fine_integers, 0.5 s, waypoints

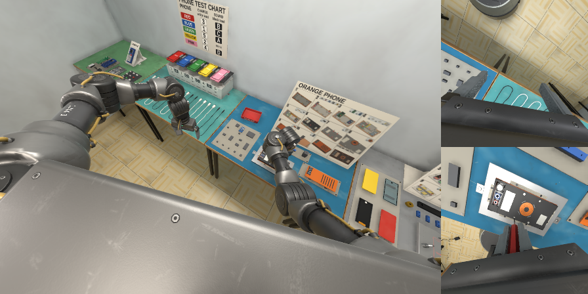R 547 -170 97, 0 0 -100, 27 -96 0, 16. L 533 314 169, 0 0 -100, 0 100 0, 110. Base. Camera 115 17 840, 50 13 -86, 26 -97 0
54681,-17035,9716,-31103,-4295,-46,1585,53268,31411,16947,-3,-31408,6,11000,0,0,0

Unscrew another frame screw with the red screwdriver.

54617,-17009,9003,-31395,-1016,-31,45,53286,31427,16921,1,-31409,6,11000,18,-2,0
